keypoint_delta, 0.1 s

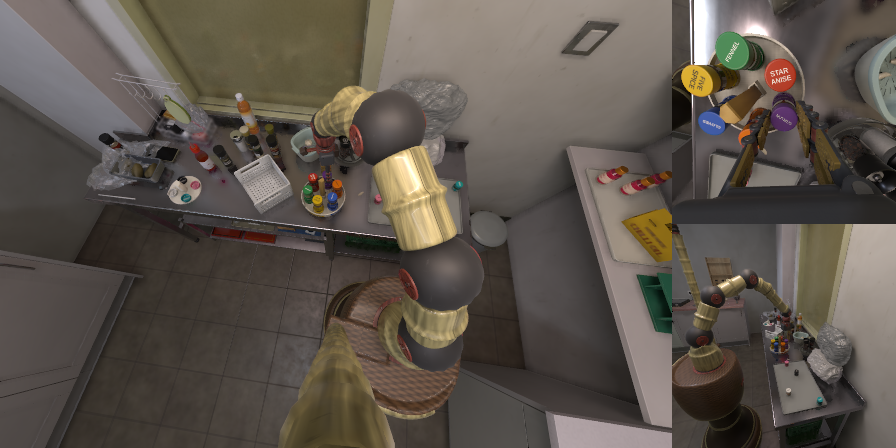R -36 821 541, 0 100 -1, -19 1 98, 40. Base. Camera 927, 0 93 36, 100 0 0

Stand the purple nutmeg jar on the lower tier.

R500501500503499484498500514
